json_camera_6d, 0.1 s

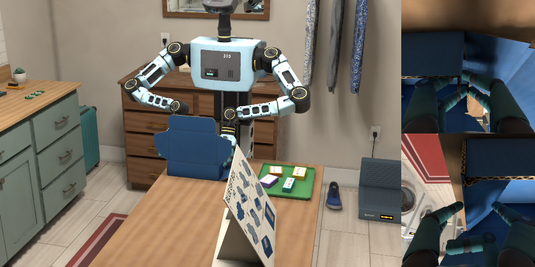R -125 100 2299, -14 97 -22, 97 8 -25, 48, tips 18 -15 131, 19 48 129, -19 -21 85, -19 -49 131. L 100 138 2265, -14 99 -8, 95 11 -29, 0, tips 18 -6 122, 19 -19 128, -19 -7 127, -19 7 127. Base. Camera 1842, -1 -93 -36
{"right": {"position": [-0.125, 0.100, 2.299], "rotation": [0.221, 0.244, 0.944, 0.966, 0.082, -0.247], "gripper": 0.048, "thumb": [0.018, -0.015, 0.131], "index": [0.019, 0.048, 0.129], "middle": [-0.019, -0.021, 0.085], "ring": [-0.019, -0.049, 0.131]}, "left": {"position": [0.100, 0.138, 2.265], "rotation": [0.281, 0.120, 0.952, 0.950, 0.106, -0.294], "gripper": 0.000, "thumb": [0.018, -0.006, 0.122], "index": [0.019, -0.019, 0.128], "middle": [-0.019, -0.007, 0.127], "ring": [-0.019, 0.007, 0.127]}, "base": [0.000, 0.000, 0.000]}

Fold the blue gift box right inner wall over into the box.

{"right": {"position": [-0.125, 0.105, 2.301], "rotation": [0.219, 0.244, 0.945, 0.966, 0.083, -0.245], "gripper": 0.038, "thumb": [0.018, -0.016, 0.131], "index": [0.019, 0.037, 0.132], "middle": [-0.019, -0.021, 0.085], "ring": [-0.019, -0.049, 0.131]}, "left": {"position": [0.100, 0.141, 2.266], "rotation": [0.282, 0.119, 0.952, 0.951, 0.098, -0.294], "gripper": 0.000, "thumb": [0.018, -0.026, 0.102], "index": [0.019, 0.005, 0.118], "middle": [-0.019, 0.009, 0.117], "ring": [-0.019, -0.009, 0.118]}, "base": [0.000, 0.000, 0.000]}
